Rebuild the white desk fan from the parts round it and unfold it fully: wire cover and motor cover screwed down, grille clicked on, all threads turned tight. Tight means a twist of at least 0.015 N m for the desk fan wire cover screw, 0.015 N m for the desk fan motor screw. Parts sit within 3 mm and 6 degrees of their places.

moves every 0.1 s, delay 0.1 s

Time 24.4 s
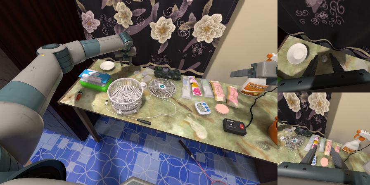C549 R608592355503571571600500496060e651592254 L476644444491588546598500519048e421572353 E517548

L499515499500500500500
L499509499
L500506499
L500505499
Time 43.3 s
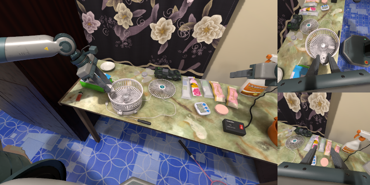C549 R608593355503571571600500496060e652593254 L462621364547588503505500400034e360550317 E517548

hold
L515503500e511495513
L530506501500501500500
L542509502500502500500
L545510502500502500500
L544510501500502500500
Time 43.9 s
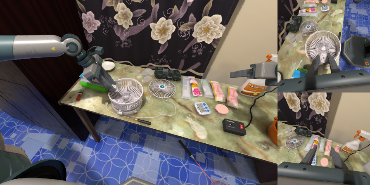C549 R608592355503571571600500496060e651592254 L472623365546589502504500400034e368549325 E517548

L539510501
L527512500501501499500
L514515500
L504514499
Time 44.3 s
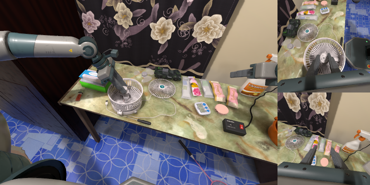C549 R608592355503571571600500496060e651592254 L483627365546589501502500400034e375549332 E517548

L501511499
L500508499
L500506499
hold
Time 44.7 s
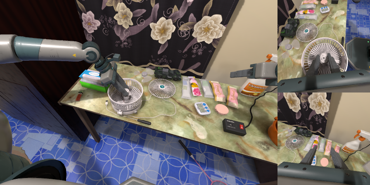C549 R608592355503571571600500496060e652592254 L484631365547588501502500400034e376551333 E517548

hold
hold
hold
hold
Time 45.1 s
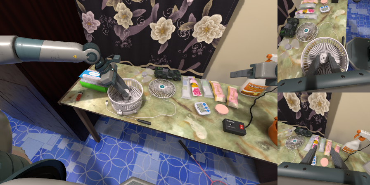C549 R608592355503571571600500496060e651592254 L484632365547588501502500400036e376552333 E517548

hold
L500501499
L500503499
L500504500
L500504500
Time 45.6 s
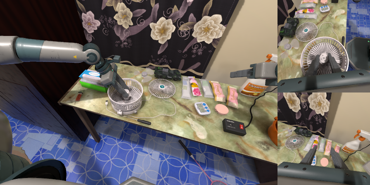C549 R608592355503571571600500496060e651592254 L484633365547588501502500400038e376552333 E517548

L499503499
L499503499
hold
L500501499
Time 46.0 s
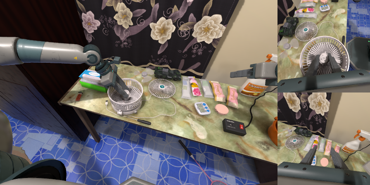C549 R608592355503571571600500496060e651592254 L484634365547588501502500400038e376553333 E517548

hold
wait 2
L500502499
L500506499
L500507499
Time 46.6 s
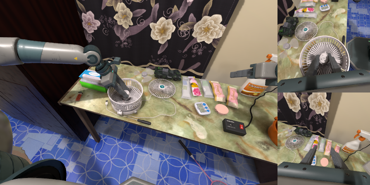C549 R608592355503571571600500496060e651592254 L484635365547588501502500400038e376553333 E517548

L500507499
L500505499
L500504499
Le503497503
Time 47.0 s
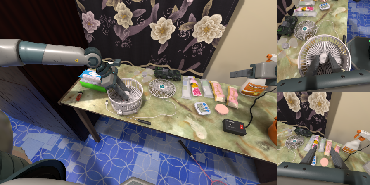C549 R608592355503571571600500496060e651592254 L484637365547588501502500400038e376554333 E517548

hold
hold
hold
hold
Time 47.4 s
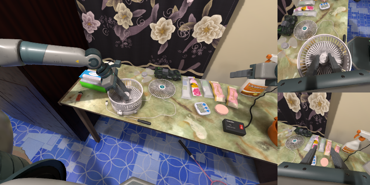C549 R608593355503571571600500496060e651593254 L484638365547588501502500400038e377554334 E517548

L499499499500499500500
L499499499500497500500
hold
hold
hold
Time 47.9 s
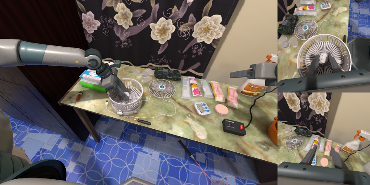C549 R608593355503571571600500496060e651593254 L484638365547588502505500400038e376554333 E517548

L500499499
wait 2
L500502499
L500505499
L500507499
L500509500
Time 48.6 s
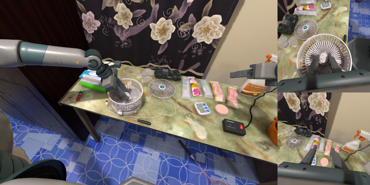C549 R608593355503571571600500496060e651593254 L484639365547588502505500400038e377554334 E517548

L500511500
L500514500
L500517500
L500520500
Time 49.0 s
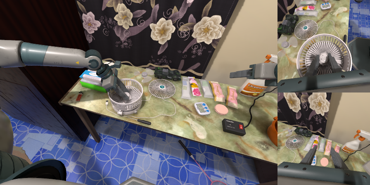C549 R608593355503571571600500496060e651593255 L484639366548588503505500400038e377555335 E517548

hold
L499519499
L499516499499499502500
hold
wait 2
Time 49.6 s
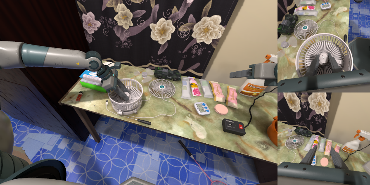C549 R608593356503571571600500496060e651593255 L484640366548587502504500400038e377555335 E517548

L499511499
L499507499
L499504499
L499502500
L499501500
hold
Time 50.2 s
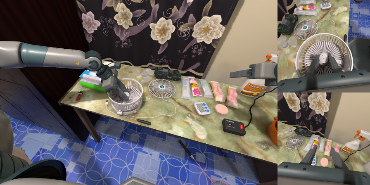C549 R608593355503571571600500496060e651593254 L484640366548588502504500400038e376555334 E517548

hold
L499501500500499501512
hold
hold
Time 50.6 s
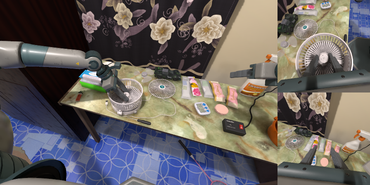C549 R608593355503571571600500496060e651593254 L484640365548588502505500400050e376555334 E517548

hold
hold
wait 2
L500473499500500500492
L498448499500500501500
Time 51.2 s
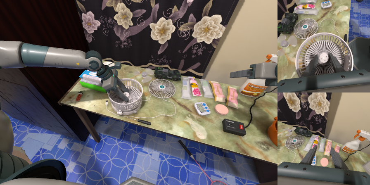C549 R608593355503571571600500496060e651593254 L484641365547588502505500400050e377555333 E517548

L486432497499497504492e489469490
L471436493498493508500e485468485
L449456490496488513492e478474478
L432478488495484517500e475484474
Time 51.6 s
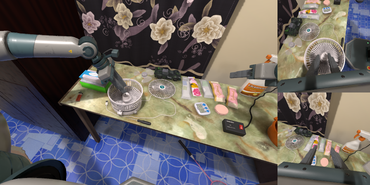C549 R608593355503571571600500496060e651593253 L478621365542591504510499400026e371545328 E517548

L421499487494482520492
L417514486494481521500
L419529486494481521492
L425540486494482520500
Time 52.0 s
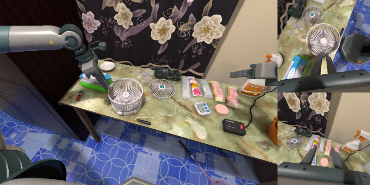C549 R608593355503571571600500496060e651593254 L457619361525597504527497404018e364544321 E517548

L435550488495484518500
L448555490496488514500e494513494
L466556493497492510500
L482551495
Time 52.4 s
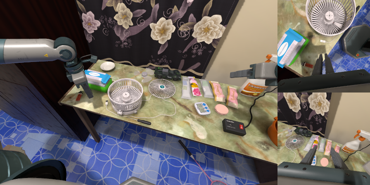C549 R608593355503571571600500496060e652593254 L435633357505600501545499411010e359548316 E517548

L494536497500499502503
hold
L500506499501500500500
L500500499500500500496
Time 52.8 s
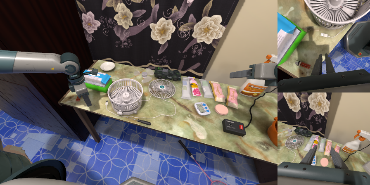C549 R608593355503571571600500496060e651593253 L430648356500600500548500412013e360552317 E517548

hold
L500499499500500500500
hold
hold
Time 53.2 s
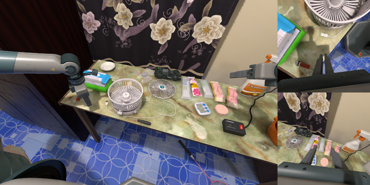C549 R608593355503571571600500496060e652593254 L430648357500600500548500412008e360552317 E517548

L503509502500505500500
L506518505500509500500
L506520505
L504515503500505500500
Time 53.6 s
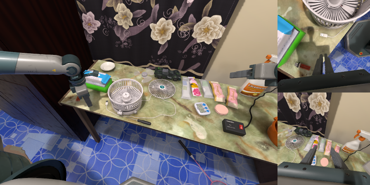C549 R608593355503571571600500496060e652593254 L431650357500600500544500410008e361553318 E517548

L501509501
L500505499
L500503499
L500503499
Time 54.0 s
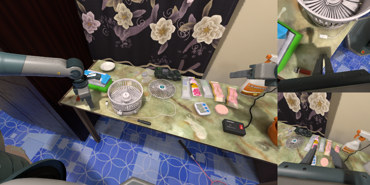C549 R608593355503571571600500496060e652593254 L432655358500600500540500409008e363554320 E517548

hold
hold
hold
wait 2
L500500499500500500497
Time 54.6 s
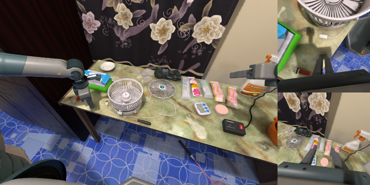C549 R608593355503571571600500496060e651593254 L432655358500600500540500409008e363555321 E517548

hold
hold
hold
hold
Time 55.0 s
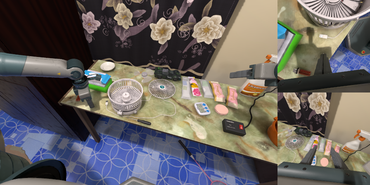C549 R608593355503571571600500496060e651593254 L432655358500600500540500409001e363555321 E517548

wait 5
R500499499500500500460e499501502 L502478499e499491498
R500499499500500500460e500501501 L505458499501501499500e496485495
R500499499500500500462 L517443499503504497500e496480495
L529442498504507495500
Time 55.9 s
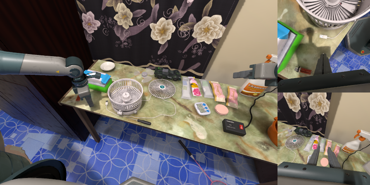C549 R608593355503571570600500496020e652593254 L432650358500600500540500408001e363552319 E517548

L541447497505510492500
L548451497506511491500
L553454497507512490500
L556457496507513489500
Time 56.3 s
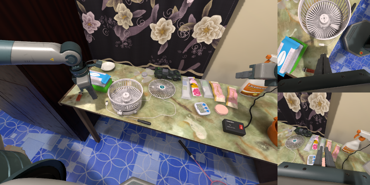C549 R608593355503571570600500496010e651593254 L444633358508600505532502405001e363547320 E517548

L560463496508514488500e518486517
R497500498501498499500 L563470495508515488500e521488520
R478506496502487496500 L567478495509515487500e525492523
R457514493504475492500 L570482495509516486500e526496524
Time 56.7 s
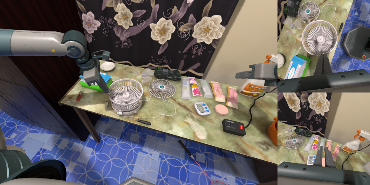C549 R608593355503571571600499497010e652593253 L466619357523596512515509402001e370542327 E517548

R441519490505465488500 L571485495509516486500e527498525
R434522489506461487500 L571487495509516486500e531500526
R432522488507460487500 L571489494509516486500e532503526
R431523487506459487500 L571492494509517485500e533506525
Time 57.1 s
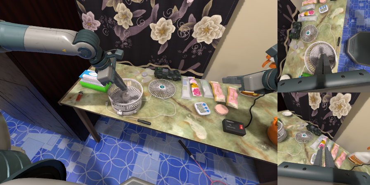C549 R589599352485568572593486533010e651597251 L489614356540590516499518402001e380541335 E517548

R432523487507459487500 L570499494509517485500
R432523486506459487500 L568507494509516486500
R433524485506460487500 L565517494509515486500
R434524486506461487500 L563524494509514487500e537536523
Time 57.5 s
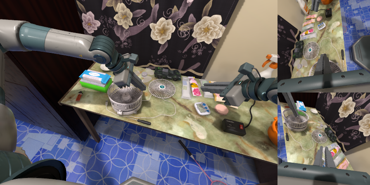C549 R570606349465567566570471566010e648600253 L509614354554582516486528405001e389544342 E517548

R438526490505465489500 L561530494508514487500
R445528497504472491500 L556531494508513488500
R455531507503482494500 L540524495506509491500e525532510
R466531514 Le514518505
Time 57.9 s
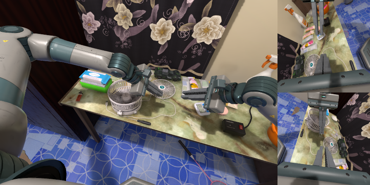C549 R547617346449569552531459586010e640605263 L532624352569571513475540412001e403560349 E517548

R479522513
L501501499
R497502502
hold
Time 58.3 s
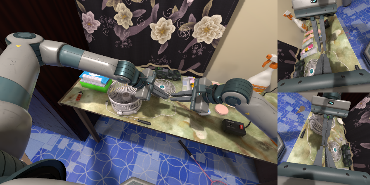C549 R540623349448569550526458587010e636608266 L535626352571569513474543413001e404560350 E517548

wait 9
R500499500
hold
hold
hold
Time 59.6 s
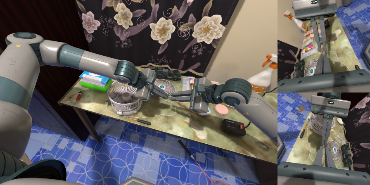C549 R540623350448569550526458587010e636608266 L535626352571569513474543413001e404560350 E517548

R498501500
R497503501
R496503502
R496503502
R496502501
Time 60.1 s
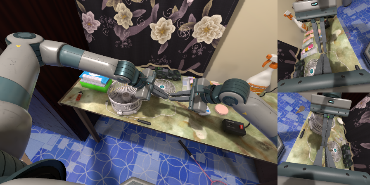C549 R539624350448569550526458587010e635609267 L535626352571569513474543413001e404560350 E517548

hold
R498500500
hold
hold
hold
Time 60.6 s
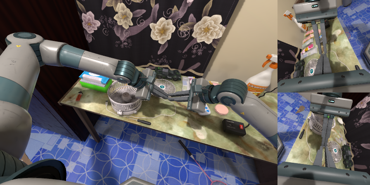C549 R539625351448569550526458587010e634610267 L535626352571569513474543413001e404560350 E517548

hold
R500499499500500500497
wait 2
R500499499500500500497
hold
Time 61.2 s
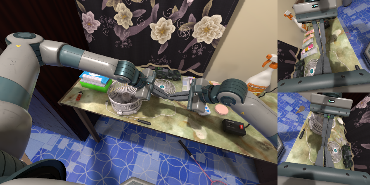C549 R539625351448569550526458587005e635610267 L535626352571569513474543413001e404560350 E517548

hold
hold
hold
R500499500500500500509
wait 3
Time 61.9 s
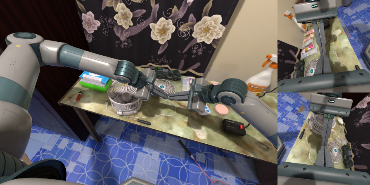C549 R539625351448570549526458587004e635609267 L535626352571569513474543413001e404560350 E517548

hold
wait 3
R500499499501500500507 L500499498500501500511
hold
hold
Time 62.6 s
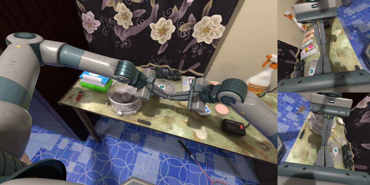C549 R539625351448569549526458587004e635609267 L535626352571569513474543413001e404560350 E517548

hold
hold
hold
hold
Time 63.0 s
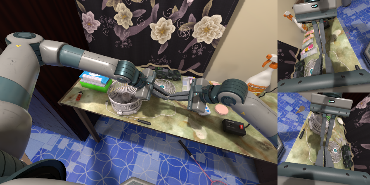C549 R539625351448569550526457587004e635609267 L535626352571569512474543413013e404560350 E517548

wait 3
R495491495499494496500 L476495508499499500500
R488483491499487491500 L453489517497498500500
R471481494499478485500 L437479527494496500500
R456487500499471481500 L436470533491495500500
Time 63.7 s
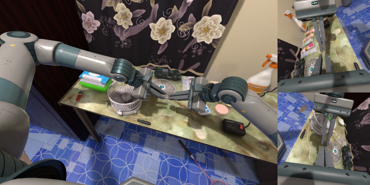C549 R537623350447571547520457588004e634607270 L529625354571569512474542413012e398558347 E517548

R445492505498467478500 L439464537489494500500e453465470
R443495508498465477500 L442461538488494500500e460475471
R443495508499465477500 L442460538487494499500e464486472
R443494508499465477500 L443460536487494499500
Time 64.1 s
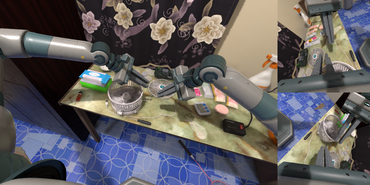C549 R520620351454585525473460587004e616591298 L506613368570571508481530407012e378546334 E517548

R444494508499465477500 L443460536487494499500
R444494508499465477500 L443460536488494500500
R446494509499465477500 L443460537488494500500
R446493510499465477500 L443460537488493500500
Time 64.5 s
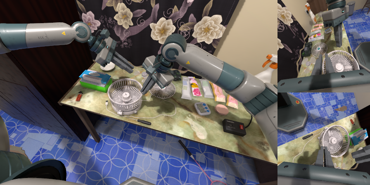C549 R503619354468594510436471572004e598580312 L489602379570571504487518402012e372546328 E517548

R448495510500465477500 L443461537488493500500e496492495
R451499510500468479500e405459516 L446463534488493500500e500490498
R464514507500476485500e430471508 L462472524
R480529504501486491500 L480484512
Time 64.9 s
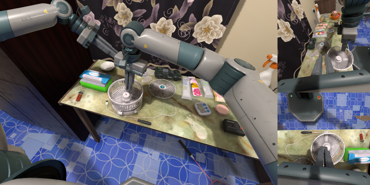C549 R486617357492600500409493540004e567565321 L470590391571571499495504400012e369543325 E517548

R494541501
R500544500
R501532499 L501499499500500500500
R500517499 L500499499
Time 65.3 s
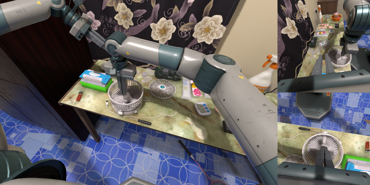C549 R481629358500600500404500529004e558565322 L465586394571571498497500400012e370542325 E517548

hold
hold
hold
hold
